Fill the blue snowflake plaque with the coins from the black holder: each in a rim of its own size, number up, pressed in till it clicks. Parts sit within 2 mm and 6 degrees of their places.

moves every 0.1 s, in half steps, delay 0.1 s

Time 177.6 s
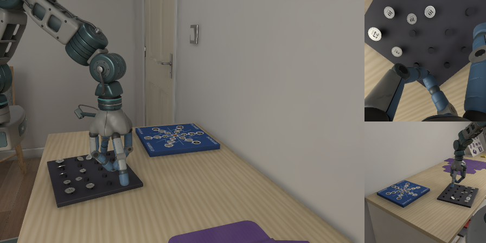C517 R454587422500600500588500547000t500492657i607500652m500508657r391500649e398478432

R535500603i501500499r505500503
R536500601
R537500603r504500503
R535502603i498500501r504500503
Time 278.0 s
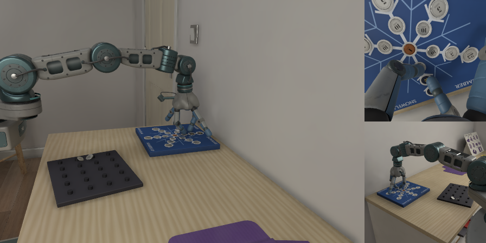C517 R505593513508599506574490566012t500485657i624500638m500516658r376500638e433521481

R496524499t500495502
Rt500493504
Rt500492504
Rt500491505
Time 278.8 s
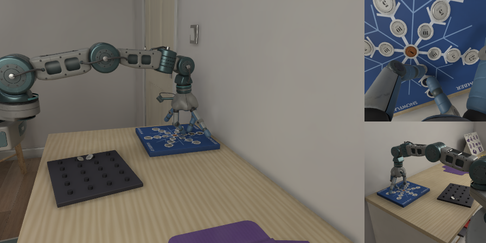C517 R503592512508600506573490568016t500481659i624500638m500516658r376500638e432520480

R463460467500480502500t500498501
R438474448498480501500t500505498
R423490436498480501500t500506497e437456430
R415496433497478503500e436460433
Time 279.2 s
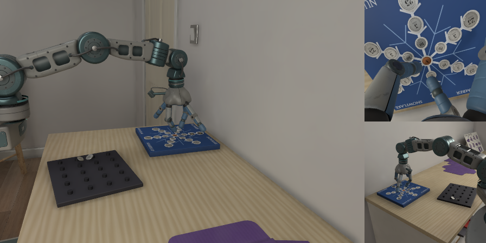C517 R494587504507600506564491576017t500480660i624500638m500516658r376500638e426513472

R415498433499478504500e435460435
R417500435499478504500e436462442
R417500433497480503500t500501500e436462450
R417500435497480503500e431464451
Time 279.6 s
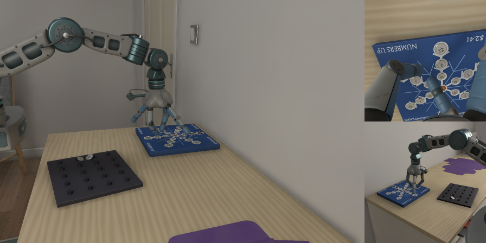C517 R476586490505600506551493586014t500483658i624500638m500516658r376500638e412504458

R417498435497478503500
R416498431497478503500
R417500433497480503500
R417500435497480503500
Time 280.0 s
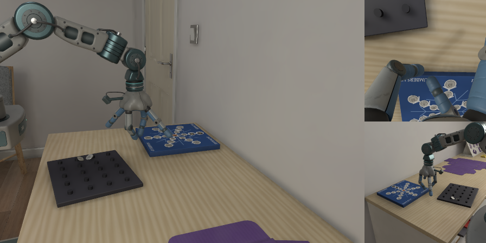C517 R456586474503600504535495593013t500484658i624500638m500516658r376500638e392494446

R417498433497478503500
R417498433495478503500e431468469
R417500433495480503500e431470471
R417500435497480503500e431470471
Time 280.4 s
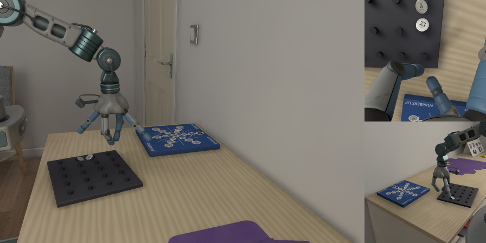C517 R440586462502600502522498598013t500484658i624500638m500516658r376500638e381488441

R425498441497480503500e438474477
R436500450498480501500
R451500462498484501500
R467500474498490501500
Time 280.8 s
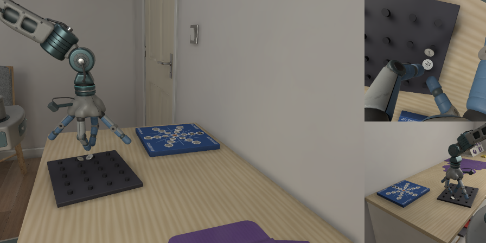C517 R424586449501600501506499600013t500484658i624500638m500516658r376500638e365481435

R483500484498494501500
hold
hold
hold
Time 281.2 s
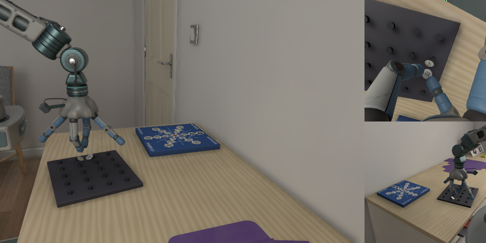C517 R422586447500600500503500600013t500484658i624500638m500516658r376500638e363480435

hold
R489512504500488500500
R482524506500478500500
R486528505500484500500
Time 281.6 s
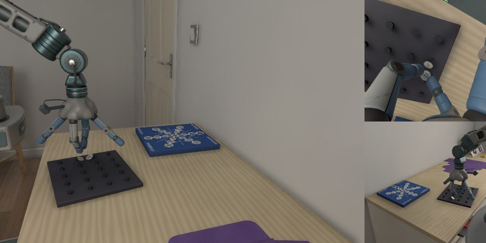C517 R420588447500600500498500600013t500484658i624500638m500516658r376500638e363480435

R496526501
R500522500
R500516500
R500510500
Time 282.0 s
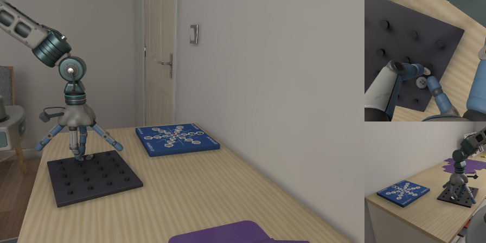C517 R419593448500600500493500600013t500484658i624500638m500516658r376500638e365481435

R500506500
hold
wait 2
Rt500506500m500494500
hold
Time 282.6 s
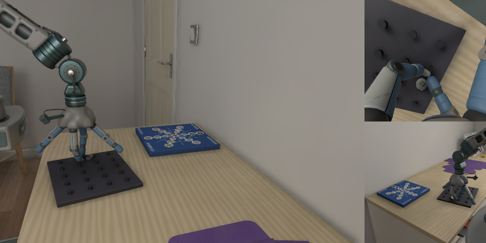C517 R419594448500600500493500600013t500484658i624500638m500516658r376500638e366482436

Rt500506500
Rt500506499m500494499
Rt500501499m500494499
Rt500503498i499500501m500496498
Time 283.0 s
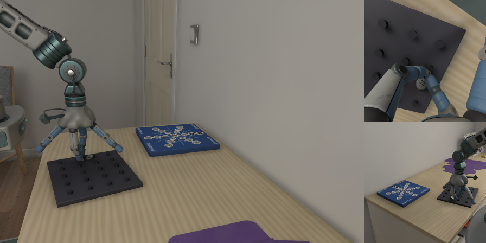C517 R419594448500600500493500600001t500490658i624500638m500511658r376500638e366482436

Rt500506496i496500504m500492495r503500503
Rt500509495i493500506m500489493r507500506
Rt500506497m500493496r507500506
Rt500505498i493500505m500494497r507500506
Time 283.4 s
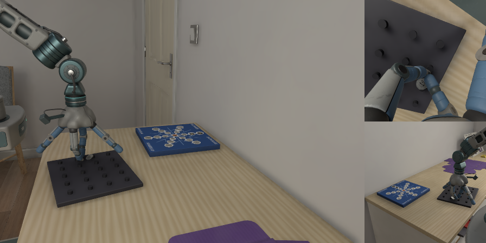C517 R419594448500600500493500600002t500490658i621500641m500511658r378500640e366482436

Ri493500505r507500505
Rt500506497i493500505m500492496r506500505
Rt500507496i493500505m500491495
R498494500t500508496i493500505m500489494r506500504
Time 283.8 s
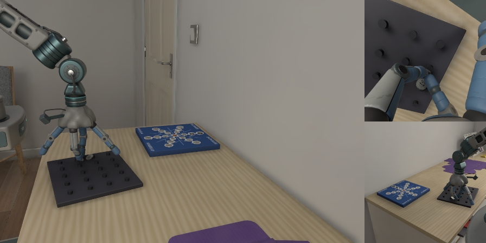C517 R419594448500600500493500600001t500490658i612500648m500511658r387500647e366482436

R498480500t500509495i493500504m500488493r503500502
R510468509502506500500t500506497i493500504m500491495
R530464521502518500500t500504498i497500502m500494497r501500501
R555472538502526500500i500500499r500500499e528514511
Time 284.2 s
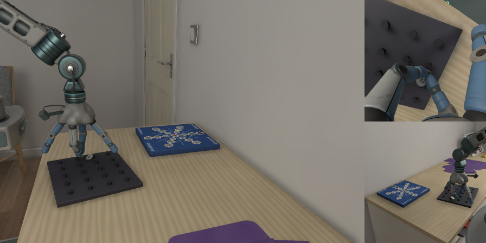C517 R420590448500600500495500600001t500490658i605500652m500511658r391500650e364481435

R576488553504528501500t500505497i502500499m500492496r499500499e554528517
R586498561504528499500t500506497i500500499m500491495r497500498e571536523
R592502565504528499500t500507496i498500501m500490494e574538526
R590500564502528499500t500508496i495500503m500489494r499500499
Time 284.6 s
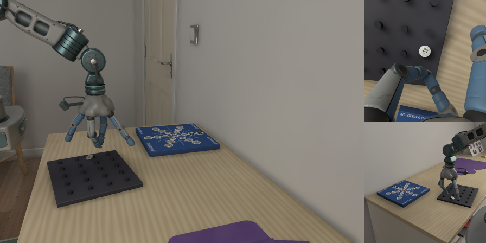C517 R437587460500600503517497598002t500490657i604500652m500511658r389500649e379488440

R590500564503526497500i495500503m500487493r501500501
R592502565505526497500t500509496
R592502565505528497500i497500501r504500502
R590502564503528497500i498500501r502500501e574544536
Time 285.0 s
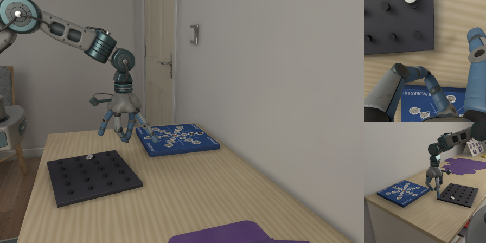C517 R454587472501600504534495594001t500491657i600500655m500511658r389500649e391493445

R589502566503528497500e568544541
R590500564503528497500t500508495r505500503e570544543
R590500564503528497500
R590502564503528495500
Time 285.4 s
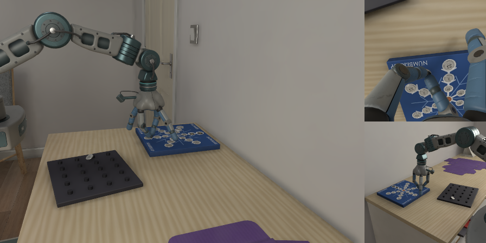C517 R473587486503600506553493584001t500491658i598500656m500511658r392500651e408503454

R591502567503528495500
R592502565503528495500
R592502565503528495500i499500500m500486492r502500501
R583500559503526495500
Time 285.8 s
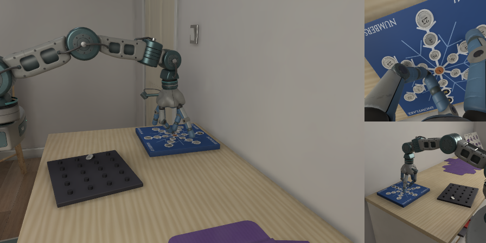C517 R495587502507600507572490569001t500491657i598500656m500512658r396500653e427514470

R570500551501526496500
R555500538501522496500
R537500527501514496500r502500501
R522498513501508496500
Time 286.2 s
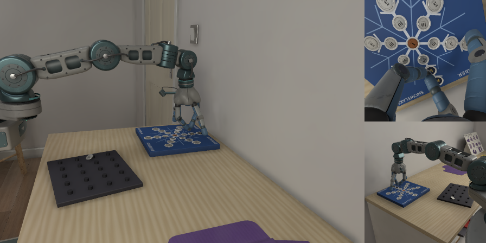C517 R508588512509599507582488556001t500491657i597500656m500512658r398500654e435521482

Rt500507496m500488493
Rt500504498i502500499m500492496
R502500499i506500498m500493496r498500499
Ri508500496r496500497
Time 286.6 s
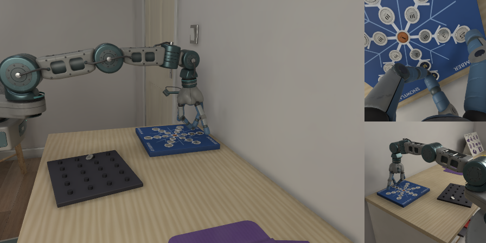C517 R510587513511599507583487554002t500491657i597500656m500512658r399500655e435522484

Ri508500496r494500496
R498506500
R498516500i504500498r496500498
R498520500
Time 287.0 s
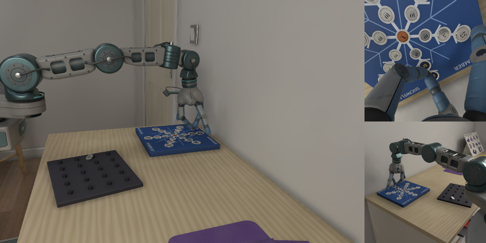C517 R510588513511599507583487554002t500491657i605500652m500512658r394500651e435522484

R500518500e497514495
R500514500
R500510500
R500508500i501500499r499500499
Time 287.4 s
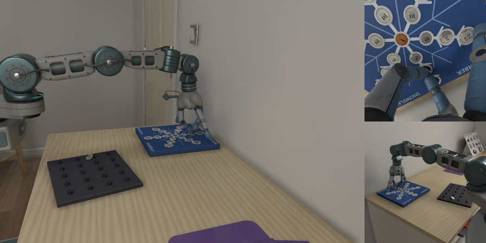C517 R510592513511599507583487554002t500491657i608500651m500512658r392500651e435524483

R500506498
R500504498
Rm500495498
Rt500504498i498500501m500495497r502500501
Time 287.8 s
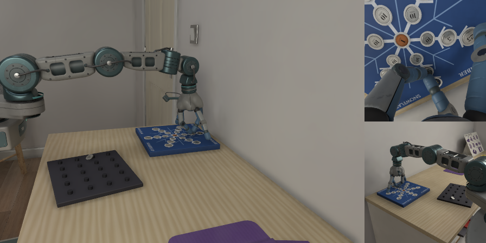C517 R510593513511599507583487554000t500492657i609500650m500508656r391500650e435525483

Rt500505498i495500503m500494497r504500503
Rt500506497i493500504m500493496r507500504
Rt500504498i497500502m500494497r503500502
Rt500499499i507500495m500500499r493500495
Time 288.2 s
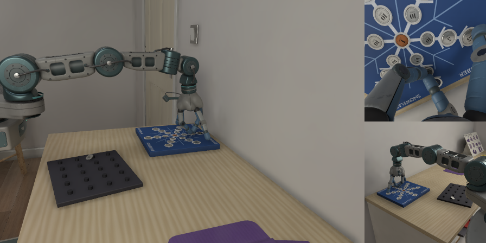C517 R510593513511599507583487554000t500492657i605500652m500508656r395500652e435525483

Rt500494500i514500490m500506501r486500490
Rt500492501i517500488m500508502r486500490
Ri511500492r488500491
Ri507500495
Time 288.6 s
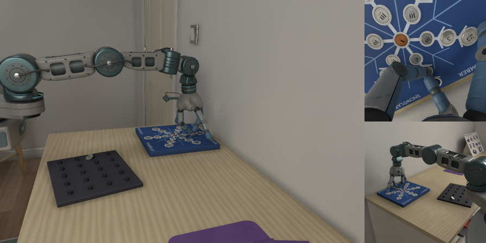C517 R510593513511599507583487554005t500487657i615500645m500512656r385500645e435525483

Rt500499500i505500496r495500496
Rm500501500r496500497
R500498500500500498500
R501492502
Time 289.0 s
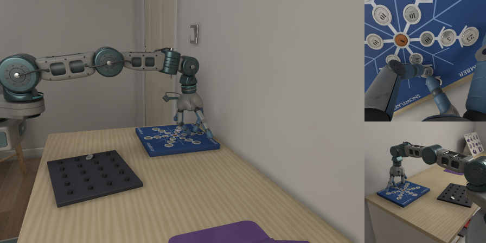C517 R510593513511599507583487554012t500484658i624500639m500515658r377500639e435524483

R507488506503500495500
R517492514506500493500
R516500512504500493500
R508510508
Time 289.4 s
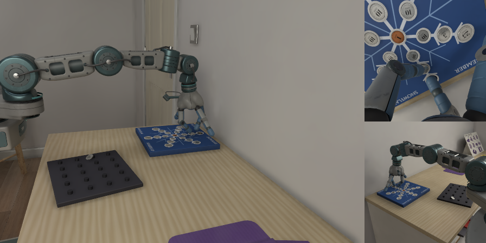C517 R512591515515598510583482553013t500484658i624500638m500516658r376500638e435524483

R498518500
R493524494
R491528496
R495526497t500495503
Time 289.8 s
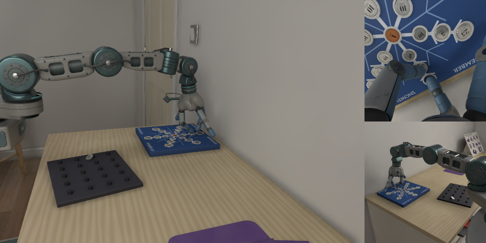C517 R512593515517598510582481554008t500489655i624500638m500516658r376500638e434524482

Rt500493504
Rt500490506
Rt500489506
Rt500487507
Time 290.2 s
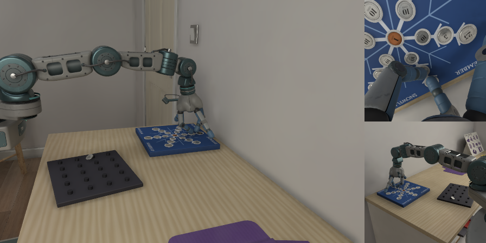C517 R511594514517598510582481554006t500491654i624500638m500516658r376500638e434524481

R501510502t500486507
R500494500500502502500t500484507
R489478493499510504500t500484507
R474462481499522504500e480470481
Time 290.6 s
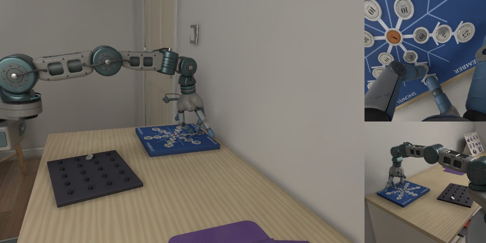C517 R511592515516598509583481552014t500483658i624500638m500516658r376500638e434522481

R451464464499530504500t500499500
R427480446499532504500t500507497
R412492436497530505500t500509496
R410496436499530506500
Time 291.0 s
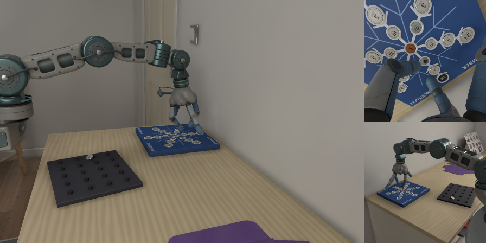C517 R499587505515599505593484533018t500479660i624500638m500516658r376500638e423511471

R410500438499532506500e434458447
R410500436498532508500e432460449
R410498436500530508500e436462450
R410498436500530508500e435458452
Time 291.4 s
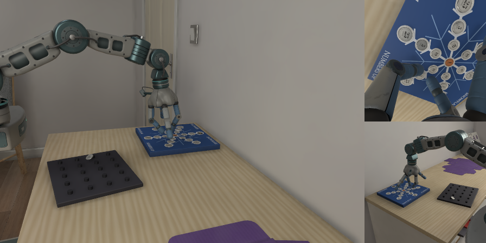C517 R480586492513599501599487511013t500483658i624500638m500516658r376500638e407502459

R411500434500532508500e432462455
R410500436501532506500e434466458
R410500436501530506500
R410498436501530506500
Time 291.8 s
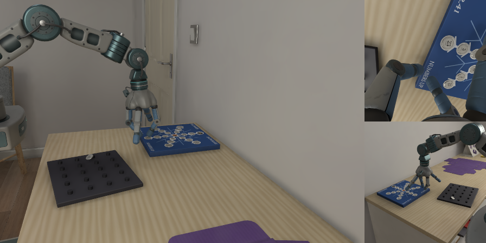C517 R464586479509600499599491490013t500483658i624500638m500516658r376500638e396496452

R412500436501530506500
R413498434503530507500
R411498434502532509500e433472462
R411498434503532507500e430476465
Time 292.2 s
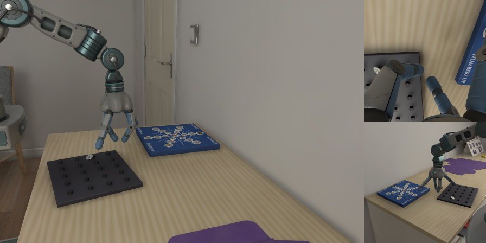C517 R442586464505600499594494466013t500483658i624500638m500516658r376500638e377486442

R421500442503530507500
R435498452503528507500
R453500464501522506500
R469500476501514504500
